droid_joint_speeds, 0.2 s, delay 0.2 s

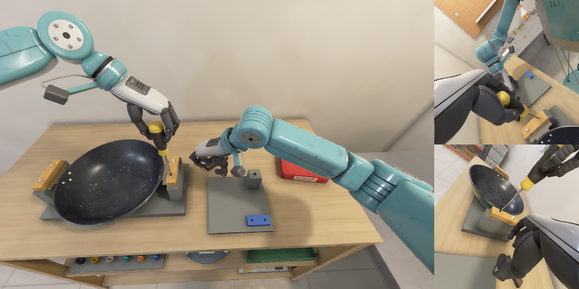R joints 63 24 -64 106 57 -71 9, 459 3 143, 0 0 -100, 48 88 0, 23, tips 16 21 106, 17 73 108, 6 44 74. L joints 104 44 -86 98 120 -69 -43, 459 117 293, 0 0 -100, 8 100 0, 22, tips 16 -26 124, 23 -64 126, 6 -63 125. Torso joints 319. Base. Head -3 46. Camera 145 -4 576, 70 -4 -72, -5 -100 0

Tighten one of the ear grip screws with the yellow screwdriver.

[0.00, 0.00, 0.00, -0.01, 0.01, 0.01, -0.01, 0.76, 0.000, 0.000, 0.000, 0.000, 0.000, 0.000, 0.000, 0.000, 0.000, 0.34, 0.35, -0.33, 0.83, -1.06, 0.76, 2.34, 0.92, 0.000, 0.000, 0.000, 0.000, 0.000, 0.000, 0.000, 0.000, 0.000, 0.000, 0.000, 0.000, 0.00, 0.00, 0.00]
